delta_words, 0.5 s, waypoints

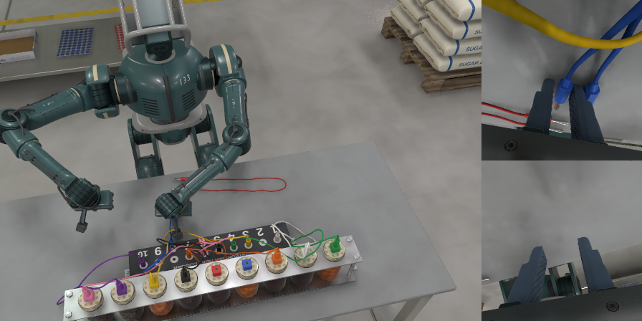R -444 1125 771, -3 92 39, -100 0 -9, 36. L -219 1215 815, -1 87 50, -100 0 -2, 18. Base. Camera 2050, 0 76 65, 100 1 0

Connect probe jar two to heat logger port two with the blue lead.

L right 1 up 10 tipaway 0 close 18 B500500500
